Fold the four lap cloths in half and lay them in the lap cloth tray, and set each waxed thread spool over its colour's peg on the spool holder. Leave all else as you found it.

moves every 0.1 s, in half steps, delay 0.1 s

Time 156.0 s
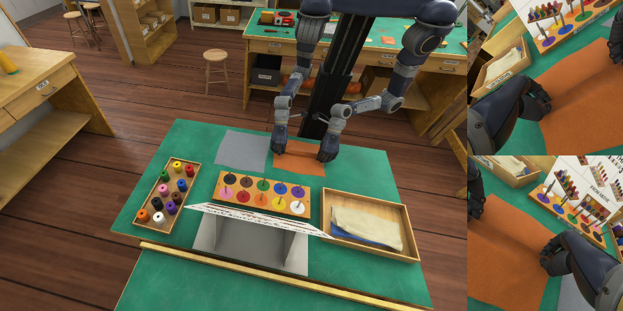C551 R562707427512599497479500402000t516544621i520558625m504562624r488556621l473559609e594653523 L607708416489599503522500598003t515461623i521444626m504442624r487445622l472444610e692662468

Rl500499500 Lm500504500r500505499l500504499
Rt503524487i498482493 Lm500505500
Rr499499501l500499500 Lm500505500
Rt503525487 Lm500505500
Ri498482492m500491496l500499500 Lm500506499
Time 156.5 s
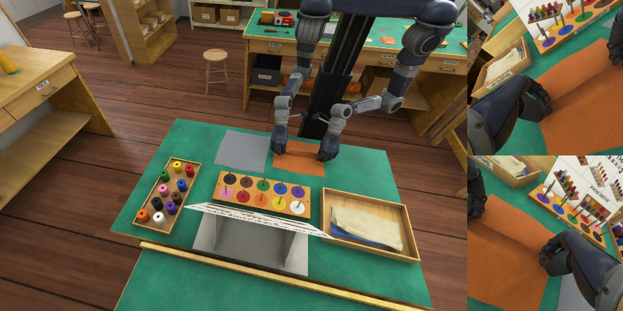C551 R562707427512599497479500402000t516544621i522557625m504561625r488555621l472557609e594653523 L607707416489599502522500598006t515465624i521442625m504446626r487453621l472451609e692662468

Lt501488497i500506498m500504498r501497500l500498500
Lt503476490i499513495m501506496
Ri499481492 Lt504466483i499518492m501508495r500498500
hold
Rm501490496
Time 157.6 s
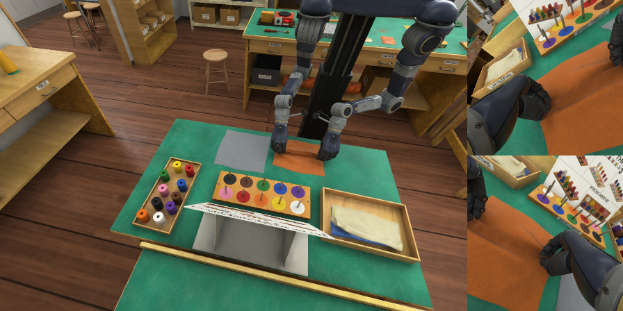C551 R563706427512599498479500402000t516545622i521558625m504559624r487554622l472556609e594653524 L606706416489599503522500598000t516458623i521445624m503450625r487451621l472450609e692663468

R502474501 L499476502497500501500m502509496
R502470501497500501500i499480492 L499470502
R502466501 L501466503497500501500
R502464501497500501500t503526486m500491496 L499462502t504471485r500501500l500501500
R500458500497500501500r500499500l500499500 L501460503
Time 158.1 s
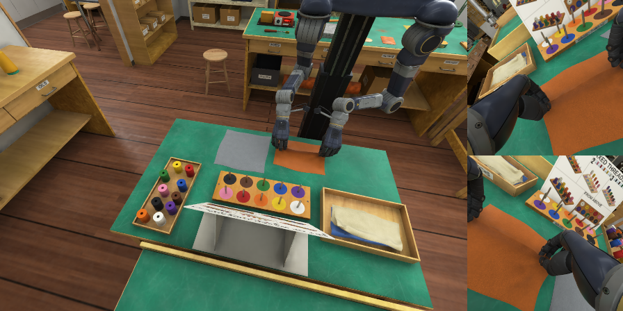C551 R563699427511599496478498402000t516547621i524556626m504557624r487553622l472555609e595652525 L606698416488599500522503598000t515457623i516444625m504450625r487451621l472450609e692663468

R502456501t503524487m500493497 L501458503498500499500
R502454501497500501500 L501456503497500501500m501509495
R502456501i495481492 L499454502497500501500
R501458503497500501500m501493497l500499500 L499456502497500501500t504471484i503519492
R501460503r500499500 L502460501
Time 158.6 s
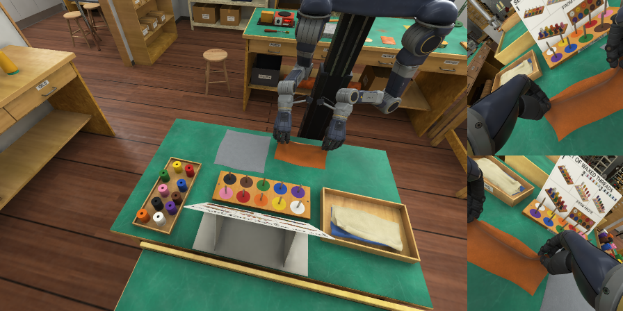C551 R563686427510599493478496403000t516548621i525556626m504557624r487552622l472554609e595652524 L606685416488599498522505598000t516457623i516444625m503450625r487452621l472451609e688663468

R502464501i494481491 L502466501497500501500
R502470501497500501500 L502472501
R502480501 L501480503497500501500
R502486501 L501486503
R500492500498500499500 L501492503
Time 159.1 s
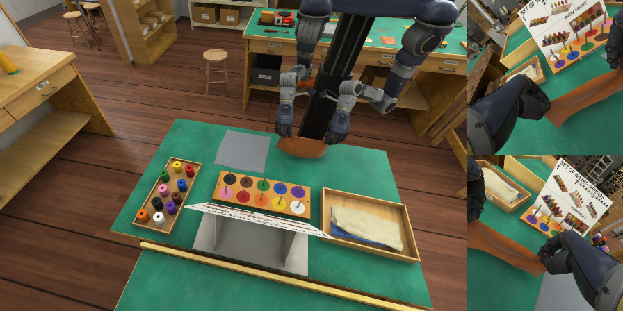C551 R563678427510599491478494403000t516548621i525556626m504557624r487551622l472553609e594653523 L606677416487599496522507597000t516457623i516444625m503450625r487452621l472451609e685663468

R499496502
hold
hold
hold
hold
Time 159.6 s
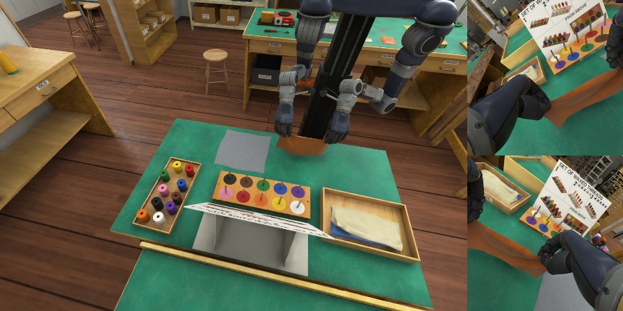C551 R563677427510599491478493403000t516548621i525556626m504557624r487551622l472553609e594653523 L606677416487599496522507597000t516457623i516444625m503450625r487452621l472451609e685663468

R503500502 L502500501
L503500499
hold
hold
hold
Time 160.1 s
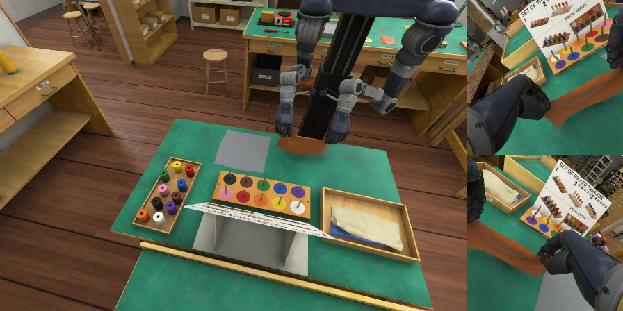C551 R563677427510599491478493403000t516548621i525556626m504557624r487551622l472553609e594653523 L606677416487599496522507597000t516457623i516444625m503450625r487452621l472451609e685663468

hold
hold
hold
hold
hold
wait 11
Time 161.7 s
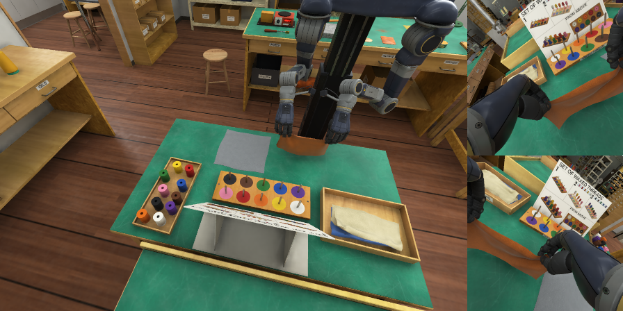C551 R563677427510599491478493403000t516548621i525556626m504557624r487551622l472553609e594653523 L606677416487599496522507597000t516457623i516444625m503450625r487452621l472451609e685663468

hold
hold
hold
hold
hold
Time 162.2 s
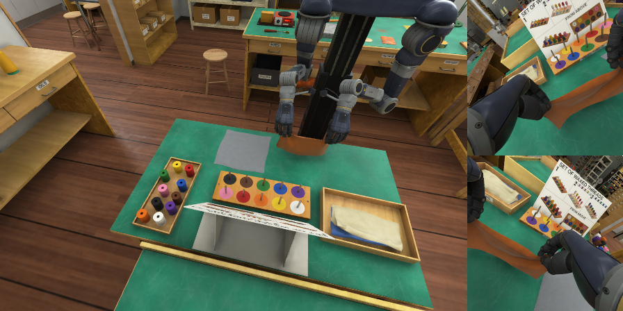C551 R563677427510599491478493403000t516548621i525556626m504557624r487551622l472553609e594653523 L606677416487599496522507597000t516457623i516444625m503450625r487452621l472451609e685663468

hold
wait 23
R509498496 L508498498
R517496491499500502500 L516496493
R524492486 L524494486497500501500
R532490481 L532492481
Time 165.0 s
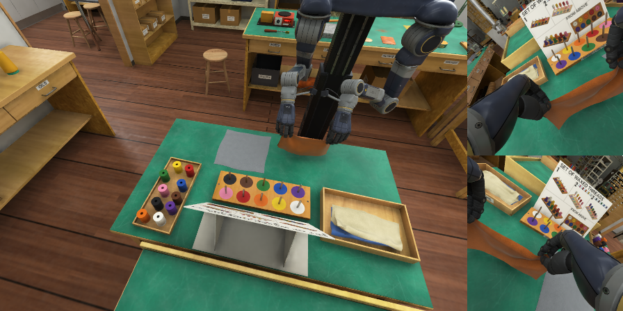C551 R565677425510599490478493403000t516548621i525556626m504557624r487551622l472553609e593653523 L608676414487599496522507597000t516457623i516444625m503450625r487452621l472451609e688663468

R539488476498500499500 L539490476
R546490473 L546490473
R547492472497500501500 L547490472497500501500e529496503
R545494471 L546494469e530494501
R546496469 L546496469
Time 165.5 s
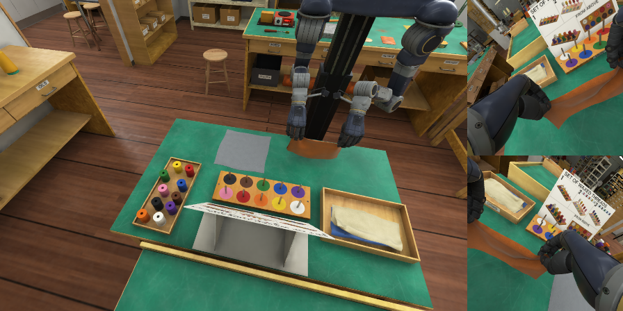C551 R577674418510599489478491403000t516548621i525556626m504557624r487551622l472553609e588656519 L620674407487599494522509597000t516457623i516444625m503450625r487452621l472451609e695662469

R546498469 L546496469
R545498471 L546498469
R545498471497498501500 L546498469498500499500
R546498469 L546498469
R546498469 L546498469
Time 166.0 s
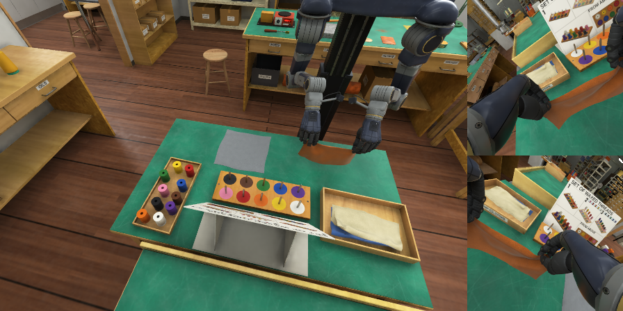C551 R589674409509599488479490403000t516548621i525556626m504557624r487551622l472553609e582660509 L632674397487599493522509597000t516457623i516444625m503450625r487452621l472451609e699661472

R544498468 L544498468497500501500
R542498467 L542498467
R541498466498500499500 L541498466
R541498466 L539498465
R539498465 L540500463
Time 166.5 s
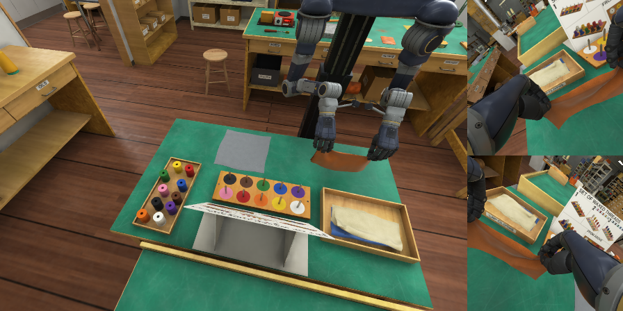C551 R600674400509599488479490403000t516548621i525556626m504557624r487551622l472553609e578663497 L643673388487599492522510597000t516457623i516444625m503450625r487452621l472451609e697661474

R538500462 L539500460
R539502458 L539500460
R540502456 L539502458
R535502456 L535504456
R528504456 L529504454
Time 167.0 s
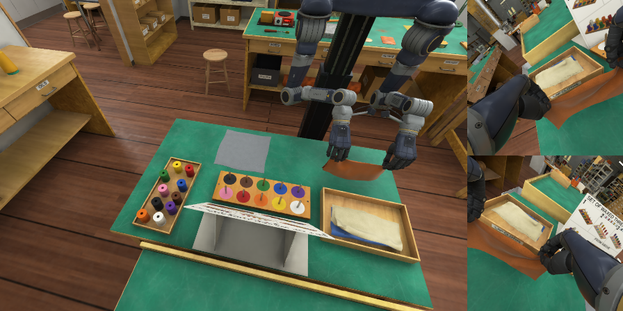C551 R612674386509599488479490403000t516548621i525556626m504557624r487551622l472553609e575662476 L655674375486599493522510597000t516457623i516444625m503450625r487452621l472451609e680663470

R516506456 L519506455e418494462
R507506456 L508506454
R499508451 L499506451
R493508448 L493508448
R491506456 L491506456
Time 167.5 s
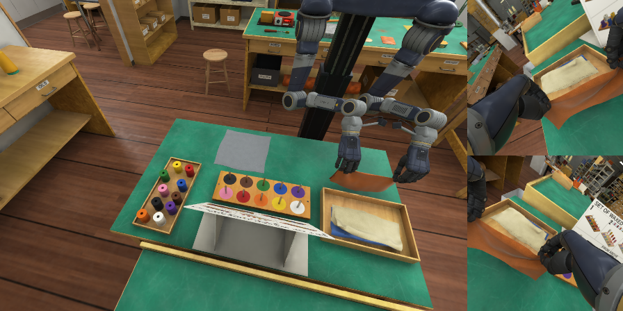C551 R615677372509599488479490403000t516548621i525556626m504557624r487551622l472553609e575659464 L658676361486599493522510597000t516457623i517444625m503450625r487452621l472451609e661660458

R492504463 L492504463
R491504467 L492502465
R491504467 L491502467
R491504464 L491504467
R491504464 L492506465
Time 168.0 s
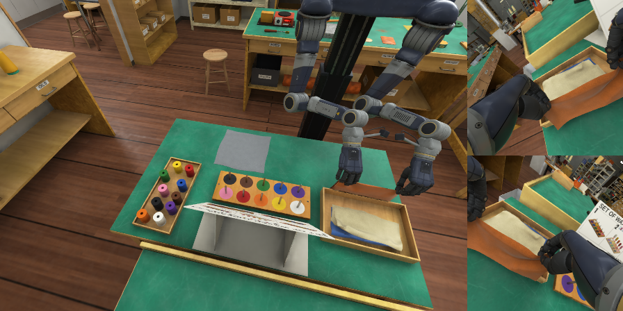C551 R613678361510599488479490403000t516548621i525556626m504557624r487551622l472553609e575656457 L656678350487599493522510597000t516457623i517444625m503450625r487452621l472451609e654656448

R492506465 L492506465
R492506465e494484471 L492506465
R491506467 L492506465
R491506467 L491506467
R493508468 L493508468
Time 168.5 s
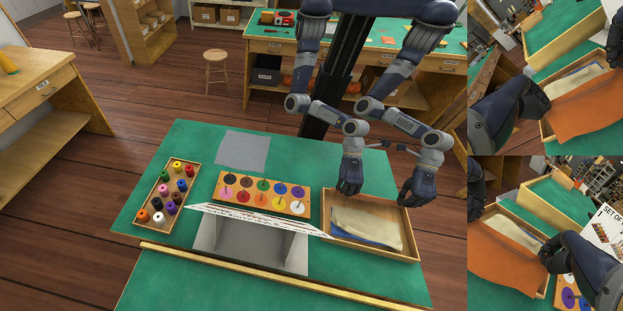C551 R611681351510599488479490403000t516548621i525556626m504557624r487551622l472553609e574652450 L654680340487599493522510597000t516457623i517444625m503450625r487452621l472451609e651652440

R493510468 L492508465e489480468
R492510465500500500500 L492510465
R491510467 L493512468500498500500
R490512469 L492514470
R492516470501500498500 L492514470501500498500
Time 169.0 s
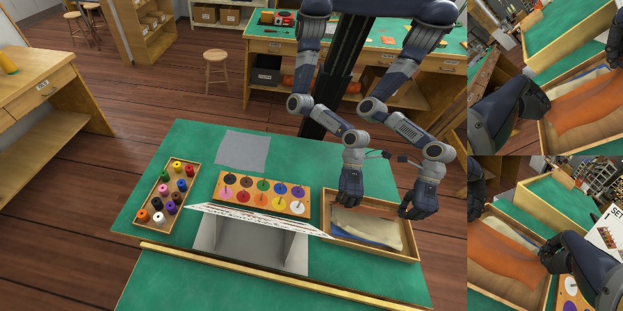C551 R609684342509599488479490403000t516548621i525556626m504557624r487551622l472553609e575649444 L652683331487599493522510597000t516457623i517444625m503450625r487452621l472451609e650648434

R494520471 L493518473
R494522474 L494522474
R495524476500502500500 L496524475
R494524478502502501500 L494524478502500501500
R493526480502500501500 L494526478
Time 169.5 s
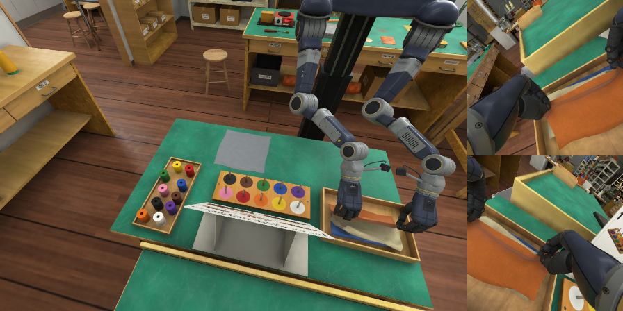C551 R607690333510599489478492403000t516548621i525556626m504557624r487551622l472553609e576644438 L650690322487599494522509597000t516457623i517444625m503451625r487452621l472451609e651644426

R493526480501500498500 L496526479501500498500
R496524484501500498500 L496524484501500498500
R497518489503500499500 L497518489
R497512494 L499512495502500501500
R498506496 L499506497
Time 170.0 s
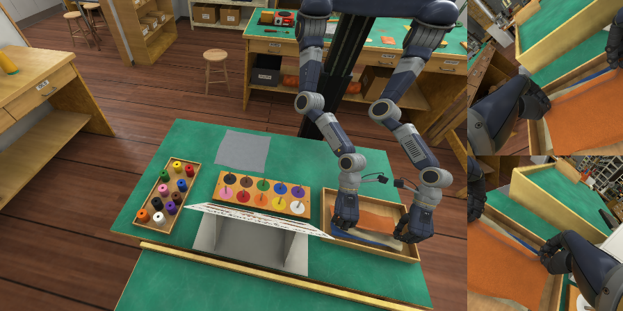C551 R605697328511599492478495403000t516548621i525556626m504557624r487551622l472553609e580637432 L649697316487599496522506597000t516457623i517444625m503451625r487452621l472451609e654640419

R499504502 L500502500
hold
hold
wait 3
R498496503 L498498503
hold
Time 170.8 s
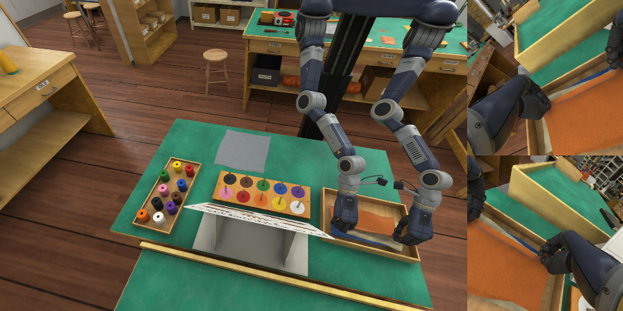C551 R605698327511599492478495403000t516548621i525556626m504557624r487551622l472553609e580637431 L648698316487599497522506597000t516457623i517444625m503451625r487452621l472451609e654640419

hold
R500498504 L500498504
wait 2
R499498502497500501500t503522488i495482492 L500498500498500499500t504473486i503518493m502508496
R500500500t502511495i495488495m500496499r500503500l500503500 L500500500496500500500t502483492i503513495m501503497r500496501l500496501
R499500502496500502500t500491502i496501499m500504501r500510500l500507500 L500500500t500504500i503499499m501491500r500486501l500488501
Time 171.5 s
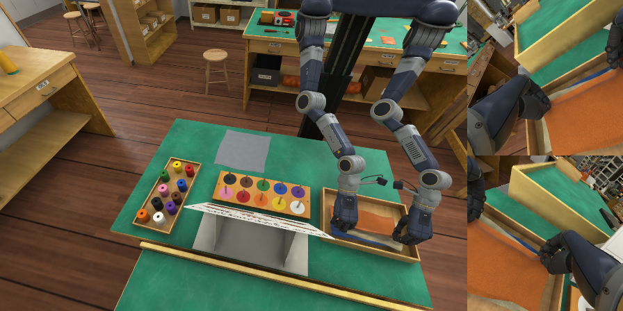C551 R605698327510599491478494403000t516548621i526556626m504557624r487551622l472553609e580637432 L648698316487599496522507597000t516457623i518444625m504450625r487452621l472451609e654640420

R499498502495500501500t499486503i496503500m500503501r500508500l500507500 L499500502497500501500t498507501i502498500m500492500r500490500l500490500
R499498502t501476504i498511500m500511501r501508499l500509500 L498496499497500501500t497517501i502489500m500486500r501489500l500484500
R497498501t500486502i498506500m500503500r500504500l500505500 Lt498511502i502494501m500494501r500496500l501495500
Rt500488501i499511500m500509500r500510500l500511500 Lt500513501i501489501m500489501r500491500l500490500
R500496500t500499500i500502500m500501500r500505501l500505500 L500496500t500503500i500497500m500496500r500494500l500496500
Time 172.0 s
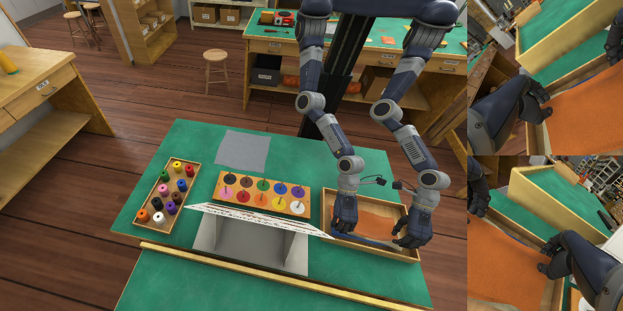C551 R605699326510599489478491403021t515528625i521564625m504565625r488562621l472564609e580638432 L648698315487599494522509597019t514471624i521436625m504437625r488438622l472435610e654640420

R500492500t500494500i500507500m500507500r500509500l500509500 L499494502t500507500i499493500m500492500r500490500l500491500
R501490503t500498500i500502500m500502500r500503500l500503500 L501490503t500501500i500498500m500498500r500497500l500498500
R500488504t500494500i500506500m500506500r500506500l501507500 L500488504t500506500i500494500m500494500r500494500l500494500
R497484505t500498500i500502500m500502500r500502500l501502500 L498484503t500503500i500497500m500497500r500497500l500497500
R499478506t500495500i500505500m500506500r500506500l500505500 L500478504t500506500i500494500m500494500r500494500l500494500
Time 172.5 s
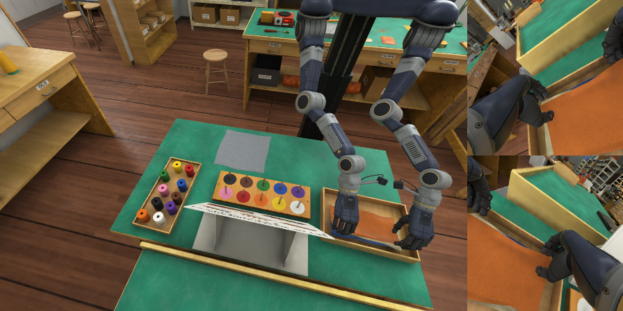C551 R605696326510599489478491403035t515522625i521572626m504572625r487572622l472575609e579638432 L648696315487599494522509597034t515478624i521428626m504429625r488428622l472426610e653640420

R500472507t500497500i500502500m500503500r500503500l500502500 L501472505t500503500i500497500m500497500r500497500l501497499
R501468510503500499500t500495500i500505500m500505500r500505500l500505500 L501468510t500505500i500496500m500496500r500496500l500496499
R501468510i500503500 L502468513503500499500e488492497
R500480507r500502500 L502480508m500498500l500498500
R500494504
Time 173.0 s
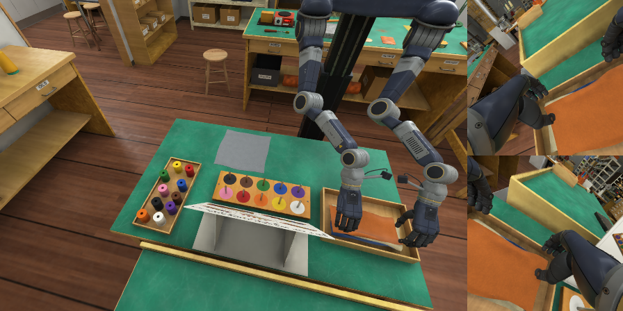C551 R605689328510599490478492403046t515517625i521577626m504578625r487578622l473580609e578639433 L648689317487599495522508597046t514484624i521423626m504423625r488422622l472420609e651639421

hold
R501498503 L499498502
hold
hold
hold
R498490511503500499500 L500490512502500501500
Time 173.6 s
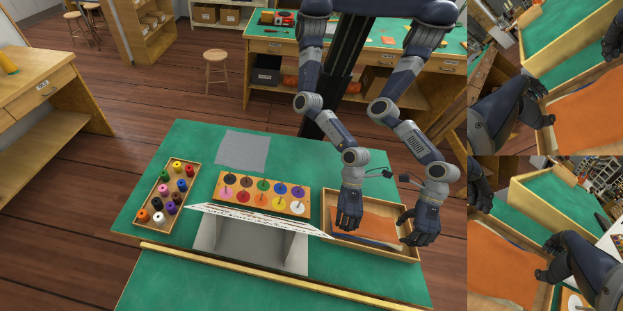C551 R605689328510599490478493403046t515516625i521577626m504578625r487578622l473580609e578639433 L648689317487599495522507597047t514484624i521423626m504422625r488422622l472420609e651639421

R498480520 L500480521
R498476531 L500476532503500499500
R499474546503500499500 L501476547
R499478562 L499478562503500499500
R496482574 L498482575
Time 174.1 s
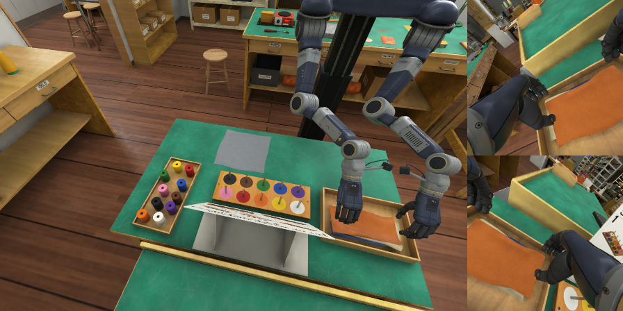C551 R605684334511599492478495403047t515516625i521577626m504578625r487578622l473580609e576643438 L649684323487599497522506597047t514484624i521423626m504422625r488422622l472420609e649642426

R495488580503500499500e480536551 L495488580503500499500
R493492579 L492492581
R488498576504498500500 L489498579503500499500e503528562
R484500576 L484502576
R477502575503500499500 L477502575504500500500
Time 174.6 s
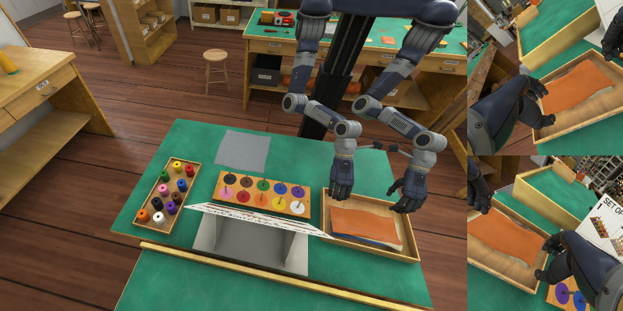C551 R603681358511599494478497402047t515516625i521577626m504578625r487578622l473580609e571656457 L646681347488599498522504598047t514484624i521423626m504422625r488422622l472420609e650654448

R472502576503500499500 L474502577
R470502575503500499500 L469504577504500500500
R468504574504500500500 L467504573
R463506571 L466504570503500499500
R462506570503500499500 L464506569503502499500
